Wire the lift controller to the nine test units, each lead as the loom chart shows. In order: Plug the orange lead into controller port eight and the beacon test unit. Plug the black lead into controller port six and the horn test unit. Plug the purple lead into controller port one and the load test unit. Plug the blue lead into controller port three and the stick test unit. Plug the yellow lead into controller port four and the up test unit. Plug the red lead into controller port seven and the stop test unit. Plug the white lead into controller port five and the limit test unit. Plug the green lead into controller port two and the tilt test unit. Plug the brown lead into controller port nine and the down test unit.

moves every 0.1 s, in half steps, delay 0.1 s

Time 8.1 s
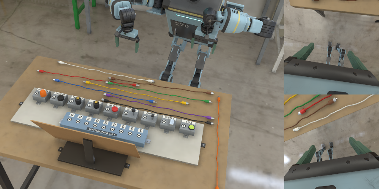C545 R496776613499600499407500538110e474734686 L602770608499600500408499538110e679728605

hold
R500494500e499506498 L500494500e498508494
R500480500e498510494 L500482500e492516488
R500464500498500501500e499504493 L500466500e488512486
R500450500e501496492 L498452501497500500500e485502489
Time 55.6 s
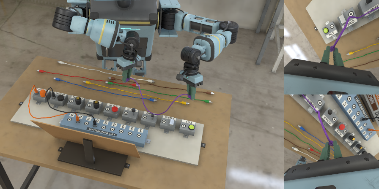C545 R501763529494598479425482437013e429691551 L572769510506595469441528576013e624723582

R544504434469522466500 L439506486479470544500
R543516424470522465500 L439516484478470542500
R543532411470520465500e515522487 L439526481478470542500
R539542401470518468500 L438534479480472541500
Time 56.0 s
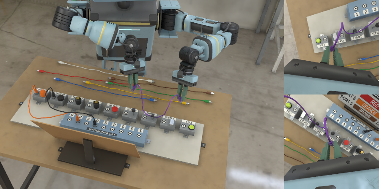C545 R510765514513589457412490453013e430694549 L559771507485588454419516556013e626727584

R531554395474516472500 L443544480483476535500
R522564393480514480500e524566472 L453550479486482527500
R513570395488508489500e528572474 L463550479492490515500
R505570401e526572478 L473548481
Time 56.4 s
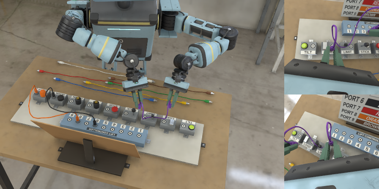C545 R516776492523578441407500464013e436707544 L548780503474577442409501541013e624734581

R498562418e523564483 L483542483e491512484
R494550437e518552490 L490534488e489512483
R496528464e509530495 L496518493
R497516484e506516498 L499510498
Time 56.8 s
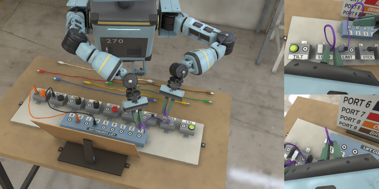C545 R516788475523577440407500464013e440718541 L545788499474576441409500541013e621737577

R499504496
hold
hold
hold
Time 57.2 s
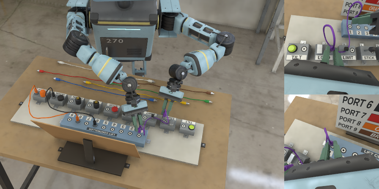C545 R516789475523577440407500464013e440718541 L545789499474576441409500541013e621736577

R500506500499500498500 L506506498501500502500
R500510503 L512514495
R500510503 L510518497501500502500
L503514497
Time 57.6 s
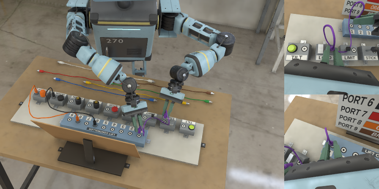C545 R516790475524576440407500464013e440719541 L546791499473577442409499541013e622737578

L495510497
L490506495
R500504500
R500510500
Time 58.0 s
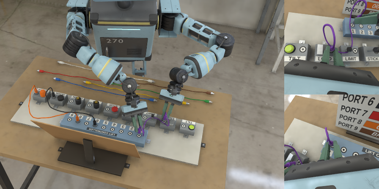C545 R516791475524576440407500464013e440719541 L545793498473577442409499541013e621738576

R500514500 L500504500
R500514500 L500510500
R498518501 L501516502
R498522501 L501520502
